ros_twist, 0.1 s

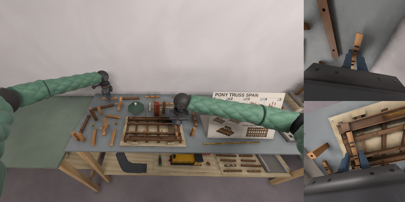R 604 -142 957, 1 0 -100, 0 100 0, 28. L 891 380 917, 0 0 -100, 100 7 0, 15. Base. Head 1 43. Camera 150 3 1594, 72 2 -69, 3 -100 0

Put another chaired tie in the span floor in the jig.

right_twist: {linear: {x: 0.090, y: 0.028, z: 0.191}, angular: {x: 0.01, y: -0.12, z: -0.54}}
right_gripper: {position: 0.024}
left_twist: {linear: {x: -0.089, y: -0.060, z: 0.202}, angular: {x: 0.01, y: -0.01, z: 0.37}}
left_gripper: {position: 0.000}
cmd_vel: {linear: {x: 0.000, y: 0.000}, angular: {z: 0.00}}
head: {pan: 0.00, tilt: 0.00}
